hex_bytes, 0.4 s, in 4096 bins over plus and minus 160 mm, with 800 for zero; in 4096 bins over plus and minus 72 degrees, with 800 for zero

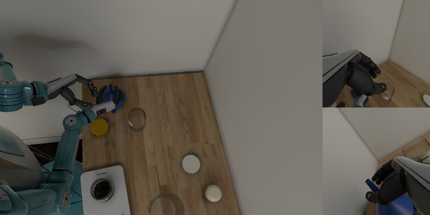R -132 890 493, 10 20 97, 99 0 -10, 30, tips 15 24 124, 21 69 125, 4 70 125. L -155 667 331, 72 67 -20, -27 1 -96, 26, tips 16 -26 125, 21 -67 125, 4 -67 126. Camera 993, 9 90 42, 100 -10 0

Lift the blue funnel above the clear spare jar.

8008007FF800800800CD480283E8008007B38008007BD800800801800800800800BB2800800800800800800800800800
